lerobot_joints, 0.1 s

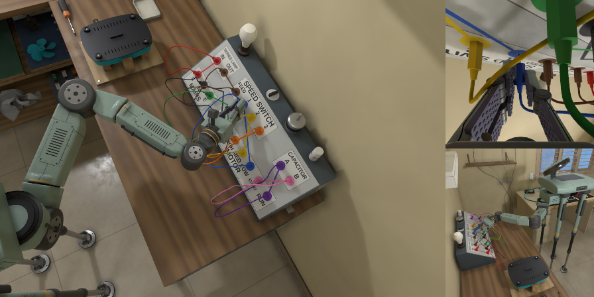R joints -55 101 95 113 -13 -83 62, 896 104 148, 88 46 -10, -46 82 -33, 13. Torso joints 561. Base. Camera 531 -303 1008, 26 31 -91, 88 -46 10
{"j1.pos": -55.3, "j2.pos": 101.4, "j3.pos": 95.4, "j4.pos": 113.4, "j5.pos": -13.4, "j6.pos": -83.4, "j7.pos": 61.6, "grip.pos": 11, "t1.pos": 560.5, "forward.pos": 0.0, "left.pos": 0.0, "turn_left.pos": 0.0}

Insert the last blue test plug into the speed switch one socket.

{"j1.pos": -56.0, "j2.pos": 101.5, "j3.pos": 94.3, "j4.pos": 114.0, "j5.pos": -16.5, "j6.pos": -82.3, "j7.pos": 63.0, "grip.pos": 3, "t1.pos": 560.4, "forward.pos": 0.0, "left.pos": 0.0, "turn_left.pos": 0.0}
